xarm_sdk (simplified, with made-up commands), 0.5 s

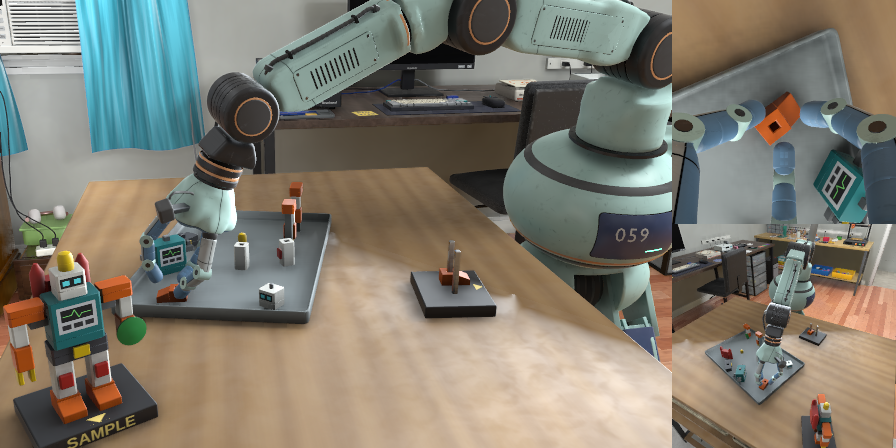R 199 -763 34, 0 -40 -92, -87 -44 20, 32, tips 0 -25 147, 19 11 146, -21 12 146. Base. Camera 1053 -667 423, -93 14 -35, 14 99 1
arm.set_servo_cartesian([199.0, -762.6, 34.0, 167.9, -20.3, -58.9])
arm.set_gripper_position(189)
arm.move_thumb(0.0, -24.5, 146.6)
arm.move_index(19.5, 11.1, 146.2)
arm.move_middle(-21.1, 12.3, 146.3)
base.move(0.0, 0.0, 0.0)

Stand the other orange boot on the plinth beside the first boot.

arm.set_servo_cartesian([199.2, -762.2, 27.5, 167.8, -20.4, -58.8])
arm.set_gripper_position(139)
arm.move_thumb(0.0, -17.5, 146.6)
arm.move_index(19.3, 11.2, 146.3)
arm.move_middle(-15.1, 8.3, 146.2)
base.move(0.1, 0.0, 0.0)
